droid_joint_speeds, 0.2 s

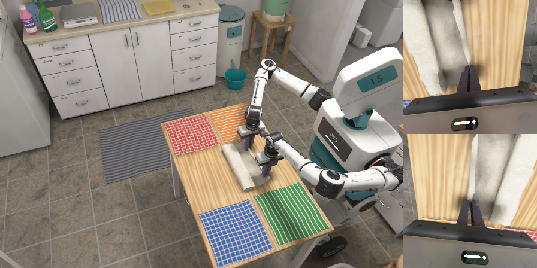R joints 111 56 -112 115 99 -81 -33, 412 -251 813, 0 0 -100, 100 0 0, 8. L joints 104 0 -102 86 105 -79 -6, 404 -71 814, 0 0 -100, -100 0 0, 3. Torso joints 228. Base. Camera 1000 630 2077, -23 -62 -75, -94 34 1

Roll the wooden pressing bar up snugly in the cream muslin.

[0.07, 0.14, 0.04, 0.29, 0.01, -0.07, 0.16, 0.94, 0.06, 0.03, 0.06, 0.28, 0.01, 0.01, 0.24, 1.00, 0.000, 0.000, 0.000, 0.00]
